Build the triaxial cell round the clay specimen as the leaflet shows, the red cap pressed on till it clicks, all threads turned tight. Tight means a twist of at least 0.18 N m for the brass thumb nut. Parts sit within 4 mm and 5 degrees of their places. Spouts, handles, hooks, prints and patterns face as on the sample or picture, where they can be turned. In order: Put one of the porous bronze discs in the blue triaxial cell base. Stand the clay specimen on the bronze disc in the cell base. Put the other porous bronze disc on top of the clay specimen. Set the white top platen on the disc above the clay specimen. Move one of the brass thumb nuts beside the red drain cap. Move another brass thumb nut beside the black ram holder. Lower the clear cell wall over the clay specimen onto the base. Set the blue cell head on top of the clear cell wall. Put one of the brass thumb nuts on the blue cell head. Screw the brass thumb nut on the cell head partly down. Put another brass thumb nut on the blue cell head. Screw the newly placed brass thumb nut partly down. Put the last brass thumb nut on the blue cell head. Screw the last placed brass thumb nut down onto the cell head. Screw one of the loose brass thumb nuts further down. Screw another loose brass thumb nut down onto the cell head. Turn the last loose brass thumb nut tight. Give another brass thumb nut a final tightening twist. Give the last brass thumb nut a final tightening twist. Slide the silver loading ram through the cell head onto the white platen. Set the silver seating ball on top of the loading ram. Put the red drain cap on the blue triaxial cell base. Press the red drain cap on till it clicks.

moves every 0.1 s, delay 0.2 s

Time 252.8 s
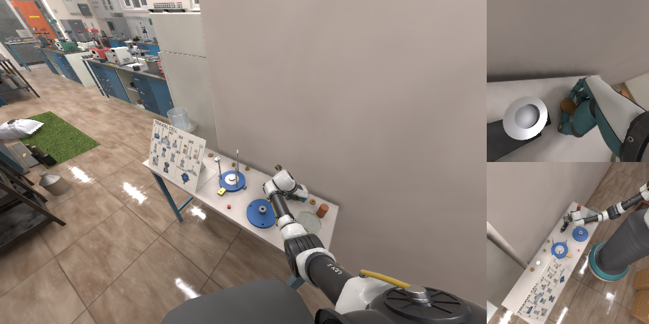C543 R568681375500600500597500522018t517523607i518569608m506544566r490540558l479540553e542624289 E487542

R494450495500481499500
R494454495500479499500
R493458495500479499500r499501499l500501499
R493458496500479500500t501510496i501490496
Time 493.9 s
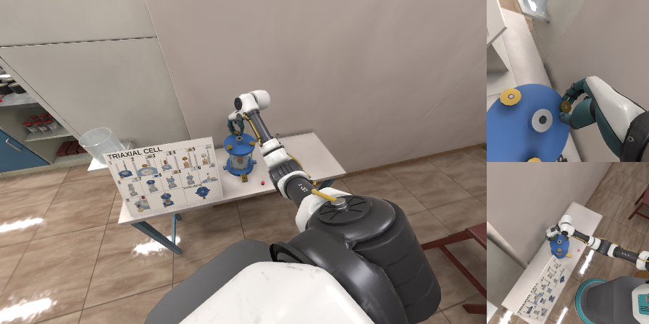C550 R492632408502600501414501551023t515527625i524566626m506565626r490540566l478539559e534605324 E465550

Ri500499500
Rt501513496i499495498m500495497r500500499l501500499
Rt503526491i498488496m500488495r500500497l501501498
R499498498t505537483i497482493m499482491l501500497
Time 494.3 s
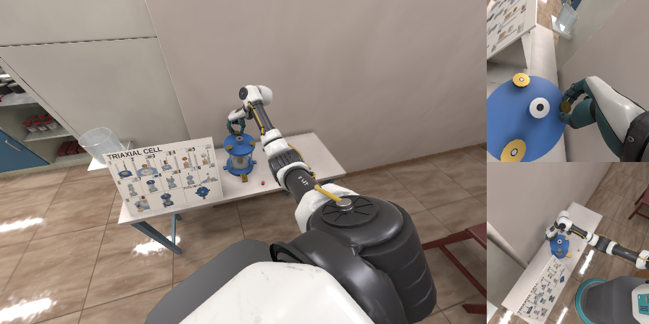C550 R492631407501600500404501529023t515527625i524566626m506565626r490540566l478539559e533600327 E465550

Rt505537483i497481493r500500497l501500497
Rt505537483i497481493m499482492r500500497l501500498
Rl501500498
Rr500500497l500500498
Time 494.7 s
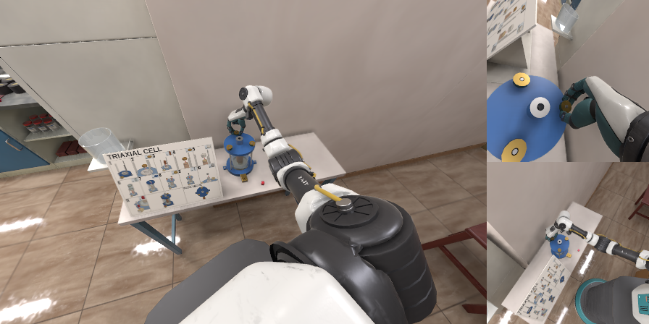C550 R492632407501600500404501530018t515530624i524564625m506563625r490540563l479539557e533600327 E465550

Rt505537482l500500498
hold
R499497498500503500500r500501498l500501498
R499497498500520500500
R499497498500539500500
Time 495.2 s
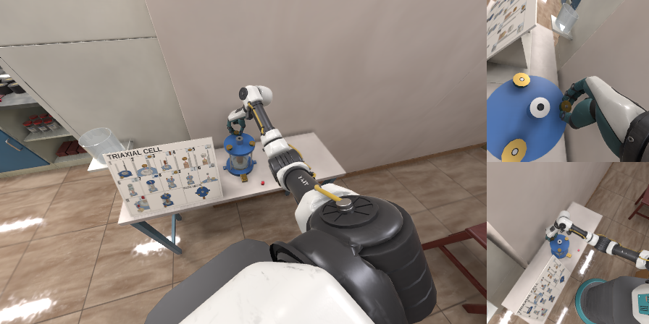C550 R492632407501600500404501530018t515530624i523564625m506563625r490540559l479539554e533600327 E465550

R498497498501553500500r500501498l500501499
R498497498501557500500
R498497498501558500500
R498497499500558500500r500502499l500501499
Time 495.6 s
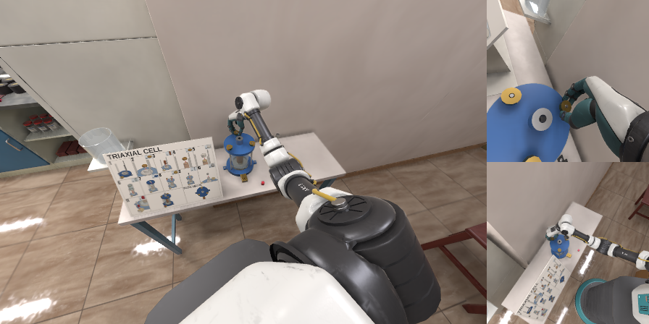C550 R492632407501600500424501565018t515531624i523565625m506563625r490541557l478541552e534608321 E465550

R499497499500559500500
R499497499500559499500
R499497499501558499500
R499497499501558499500
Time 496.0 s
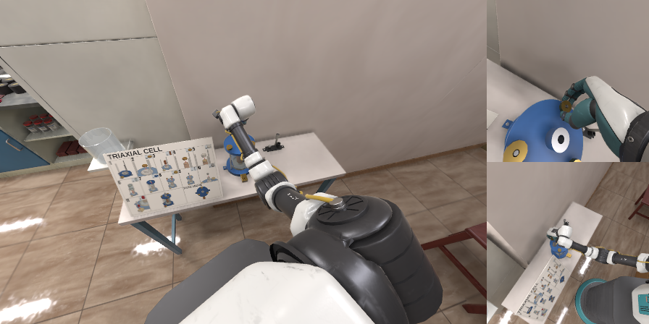C550 R492632408500600499490501599018t514531624i523565625m506563625r490543556l478542551e521613315 E465550

R499497499500557499500
R499497499500555499500
R499496499500540499500
R500496498501520499500
